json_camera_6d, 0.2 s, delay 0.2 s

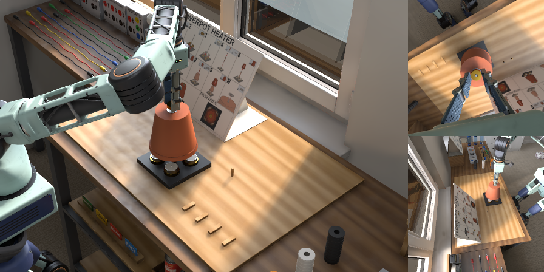R -89 -99 1682, -1 78 62, -49 -54 68, 31. Base. Camera 1217, 0 -78 -62
{"arm": {"position": [-0.089, -0.099, 1.682], "rotation": [-0.871, 0.302, -0.388, -0.492, -0.544, 0.680], "gripper": 0.031}, "base": [0.000, 0.000, 0.000]}

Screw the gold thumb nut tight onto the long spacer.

{"arm": {"position": [-0.089, -0.099, 1.683], "rotation": [-0.999, 0.023, -0.037, -0.044, -0.623, 0.781], "gripper": 0.022}, "base": [0.000, 0.000, 0.000]}
